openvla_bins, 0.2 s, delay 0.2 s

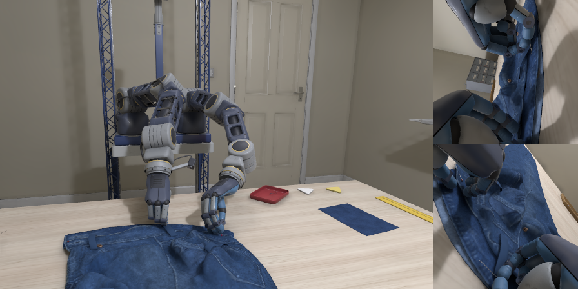R -125 188 679, -1 98 18, 11 19 -98, 0, tips 15 32 90, 16 43 92, 6 37 54, -8 36 48. L -1 186 647, 7 92 -38, 70 22 68, 8, tips 13 -29 104, 18 -50 105, 3 -50 105, -10 -51 103. Camera 325, 1 -98 -19

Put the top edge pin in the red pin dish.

127 120 127 128 128 128 0 128 128 128 128 128 128 128 128 128 128 128 128 128 128 128 128 128 128 47 128 128 128 128 128 128 128 128 128 128 128 128
